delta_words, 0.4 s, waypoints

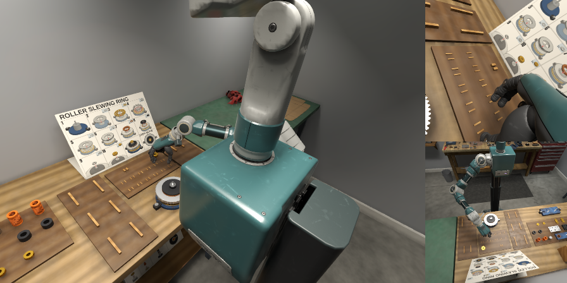R -164 680 789, -1 100 -3, -100 -1 3, 50, tips 15 15 124, 23 80 125, 6 79 125, -10 40 66, -21 39 60. Base. Camera 757, 6 57 82, 99 -11 0

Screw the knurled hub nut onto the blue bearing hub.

R left 42 down 19 away 81 tipaway 1 ccw 5 close 16t501515498i500490499m500492499r500500499l500500499 B500500500
